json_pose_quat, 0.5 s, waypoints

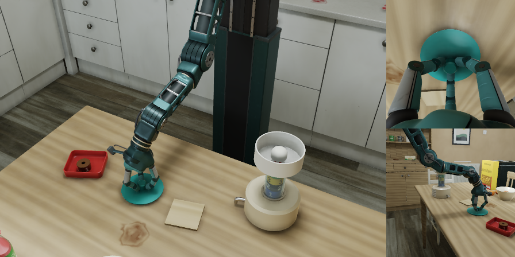R 553 0 29, 0 0 -100, -97 26 0, 23, tips 0 -20 152, 17 10 153, -17 10 152. Camera 1231 670 1009, -64 -44 -63, -56 83 -1
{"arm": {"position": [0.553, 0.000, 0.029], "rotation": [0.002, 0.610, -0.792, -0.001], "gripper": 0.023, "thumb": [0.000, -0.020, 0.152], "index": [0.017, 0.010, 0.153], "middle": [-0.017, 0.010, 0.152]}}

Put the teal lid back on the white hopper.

{"arm": {"position": [0.550, 0.008, 0.074], "rotation": [0.001, 0.624, -0.782, -0.001], "gripper": 0.008, "thumb": [0.000, -0.011, 0.148], "index": [0.002, 0.001, 0.145], "middle": [-0.003, 0.002, 0.145]}}
